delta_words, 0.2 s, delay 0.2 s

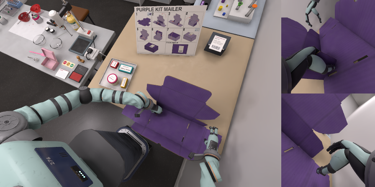R 267 750 10, 18 91 37, 41 -41 81, 60, tips 13 3 105, 18 75 105, 3 76 106. L 1 809 144, 0 100 0, -97 0 24, 0, tips 16 -30 104, 19 -41 105, 3 -40 104. Base. Camera 1623, -12 94 32, 99 13 0

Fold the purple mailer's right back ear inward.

R right 18 down 19 away 18 tipaway 0t500500500i500500500m500500500 L down 16 away 2 tipaway 0 open 1t498490497i498507497m500501499 B500500500
